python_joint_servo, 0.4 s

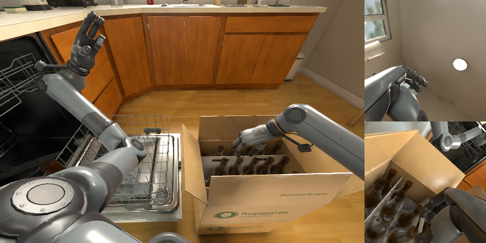R joints 57 52 -51 103 105 -73 -55, 525 -59 532, 5 1 -100, -32 95 0, 32, tips 17 23 124, 26 71 125, 6 71 125, -13 40 66. L joints 47 17 75 99 110 -95 42, 445 460 913, -13 -90 42, -77 -17 -61, 84, tips 17 4 123, 28 -97 125, 6 -97 125, -13 -40 67. Torso joints 232. Base. Head 24 42. Camera 127 34 994, 68 30 -67, 41 -91 0
right.servo_j([0.999, 0.915, -0.891, 1.800, 1.825, -1.279, -0.957])
right.gripper.move(0.032)
right.move_thumb(0.017, 0.023, 0.124)
right.move_index(0.026, 0.071, 0.125)
right.move_middle(0.006, 0.071, 0.125)
right.move_ring(-0.013, 0.040, 0.066)
left.servo_j([0.815, 0.302, 1.315, 1.725, 1.919, -1.665, 0.741])
left.gripper.move(0.084)
left.move_thumb(0.017, 0.004, 0.123)
left.move_index(0.028, -0.097, 0.125)
left.move_middle(0.006, -0.097, 0.125)
left.move_ring(-0.013, -0.040, 0.067)
torso.move(0.232)
base.move(0.000, 0.000, 0.000)
head.move(0.420, 0.732)

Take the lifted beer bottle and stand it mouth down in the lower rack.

right.servo_j([0.991, 0.889, -0.908, 1.779, 1.803, -1.264, -0.967])
right.gripper.move(0.040)
right.move_thumb(0.017, 0.018, 0.124)
right.move_index(0.026, 0.075, 0.125)
right.move_middle(0.006, 0.075, 0.125)
head.move(0.417, 0.735)
